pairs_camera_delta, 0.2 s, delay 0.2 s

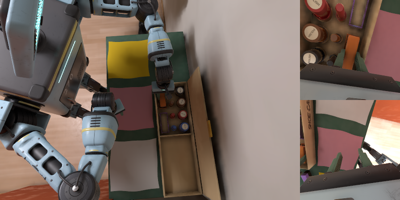R -165 78 894, 4 34 94, -88 46 -13, 50. L 68 -17 1034, 3 51 86, -100 7 -1, 31. Base. Camera 1039, 0 -27 -96

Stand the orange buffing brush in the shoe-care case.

L: position x=+0 y=+0 z=+1 rotation rx=-0.1 ry=+0.0 rz=+0.0 grip=+15 | base forward=+0 left=+0 turn_left=+0.0
